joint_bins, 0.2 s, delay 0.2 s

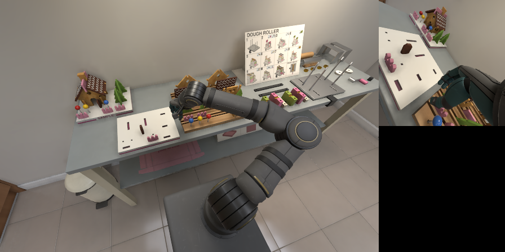R joints 76 71 109 125 -86 64 39, 457 47 973, 0 0 -100, 95 32 0, 32, tips 13 17 105, 18 62 105, 3 62 105. Torso joints 507. Base. Head -18 52. Camera 11 135 1472, 59 -19 -79, -31 -95 0

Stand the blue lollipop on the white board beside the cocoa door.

141 127 127 133 123 132 141 102 128 128 128 128 128 128 128 128 128 128 128 128 128 128 128
